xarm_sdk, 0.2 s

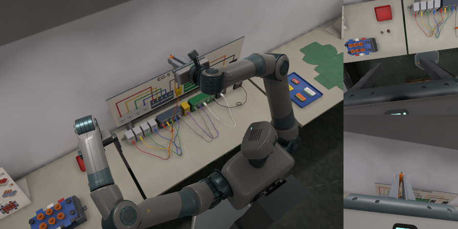R 500 140 853, 94 0 -34, 0 -100 0, 10. L 428 551 542, 0 0 -100, 0 -100 0, 128. Base. Camera -134 508 1513, 50 -28 -82, -53 -85 -4
right.set_servo_cartesian([499.5, 140.0, 852.6, 180.0, -69.9, -0.2])
right.set_gripper_position(69)
left.set_servo_cartesian([427.7, 551.4, 542.2, 179.9, 0.1, 0.1])
left.set_gripper_position(850)
base.move(0.0, 0.0, 0.0)

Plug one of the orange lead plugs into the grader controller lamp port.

right.set_servo_cartesian([499.6, 140.0, 852.6, 180.0, -69.9, -0.2])
right.set_gripper_position(0)
left.set_servo_cartesian([427.8, 551.4, 542.2, 179.9, 0.1, 0.1])
